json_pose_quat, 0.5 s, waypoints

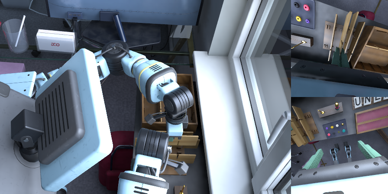R 494 -63 259, 0 0 -100, 0 -100 0, 110. L 590 171 131, 1 0 -100, -1 100 0, 3. Base. Camera 422 -515 1228, 6 61 -79, 100 -1 7
{"right": {"position": [0.494, -0.063, 0.259], "rotation": [0.000, 1.000, 0.000, 0.001], "gripper": 0.110}, "left": {"position": [0.590, 0.171, 0.131], "rotation": [0.003, -0.004, 1.000, -0.002], "gripper": 0.003}, "base": [0.000, 0.000, 0.000]}

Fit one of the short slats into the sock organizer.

{"right": {"position": [0.495, -0.063, 0.259]}, "left": {"position": [0.591, 0.201, 0.141], "rotation": [0.003, -0.173, 0.985, -0.001], "gripper": 0.000}}
